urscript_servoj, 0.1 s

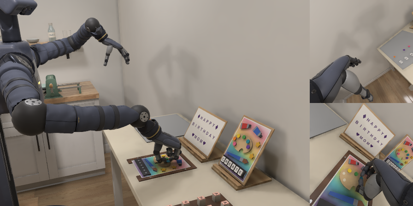R joints 42 74 -55 93 65 -44 20, 551 -454 6, 0 0 -100, 100 4 0, 3, tips 17 33 107, 18 57 109, 7 45 63, -10 43 56, -22 41 51. L joints 98 49 -71 120 72 -96 67, 498 168 280, 0 0 -100, -100 0 0, 96, tips 15 12 123, 21 -106 124, 4 -106 125, -13 -107 122, -28 -104 102. Torso joints 633. Camera 254 -1282 495, 28 91 -29, 95 -30 -4
servoj([0.7326, 1.2932, -0.9524, 1.6234, 1.1364, -0.7659, 0.3512]) # right
rq_move(248) # right
set_thumb([0.017, 0.033, 0.107]) # right
set_index([0.018, 0.057, 0.109]) # right
set_middle([0.007, 0.045, 0.063]) # right
set_ring([-0.010, 0.043, 0.056]) # right
set_little([-0.022, 0.041, 0.051]) # right
servoj([1.7049, 0.8480, -1.2405, 2.0923, 1.2509, -1.6765, 1.1715]) # left
rq_move(0) # left
set_thumb([0.015, 0.012, 0.123]) # left
set_index([0.021, -0.106, 0.124]) # left
set_middle([0.004, -0.106, 0.125]) # left
set_ring([-0.013, -0.107, 0.122]) # left
set_little([-0.028, -0.104, 0.102]) # left
set_torso([0.633])

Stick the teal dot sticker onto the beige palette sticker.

servoj([0.7222, 1.3279, -0.9480, 1.6548, 1.1486, -0.7599, 0.3581]) # right
rq_move(230) # right
set_thumb([0.017, 0.028, 0.108]) # right
set_index([0.017, 0.063, 0.109]) # right
set_middle([0.007, 0.045, 0.064]) # right
set_ring([-0.011, 0.043, 0.055]) # right
set_little([-0.021, 0.041, 0.052]) # right
servoj([1.7054, 0.8482, -1.2402, 2.0937, 1.2514, -1.6773, 1.1725]) # left
